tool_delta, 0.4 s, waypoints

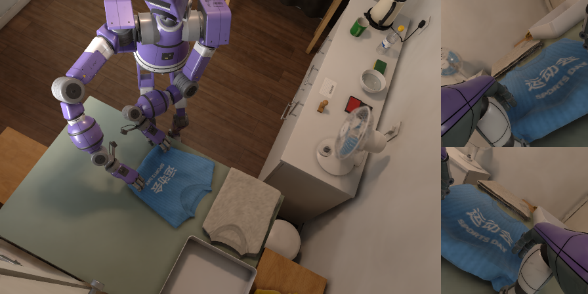R -126 1580 493, 20 97 -10, 88 -22 -43, 60, tips 15 10 124, 21 85 126, 4 85 125, -13 85 122. L -33 1579 668, 20 97 -10, -86 22 45, 61, tips 15 -9 124, 21 -85 125, 4 -85 125, -12 -85 122. Base. Camera 2426, 15 91 40, 99 -16 0

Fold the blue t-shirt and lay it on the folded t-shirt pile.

R486610396502498508501t500500500i500500500m500499500r500500500 L500380400494507534501t500501500i500500500m500500500r500501500 B500500500
